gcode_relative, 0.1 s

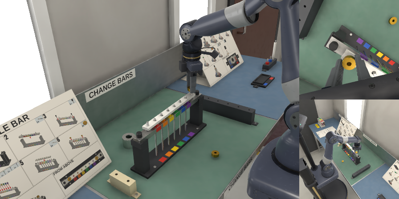R 482 -26 197, 1 -1 -100, -78 63 -1, 27. Base. Camera -71 863 712, 58 -67 -47, -77 -63 -6

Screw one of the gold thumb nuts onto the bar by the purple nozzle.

G91 G1 X0.1 Y-0.2 Z-1.9 A0.0 B0.0 C0.0 S0.3
